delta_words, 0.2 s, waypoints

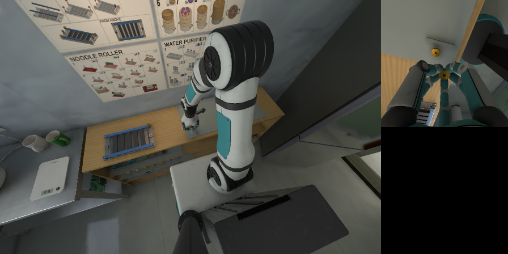R -1 735 433, 1 100 0, -37 1 -93, 20, tips 0 -18 146, 17 -6 147, 11 14 146, -11 14 146, -17 -6 147. Base. Camera 1631, 0 86 51, 100 0 0

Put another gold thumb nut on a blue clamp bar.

R left 66 near 23 tipnear 1 ccw 17 close 14t500512493i481506489m491485490r509486491l519506489 B500500500
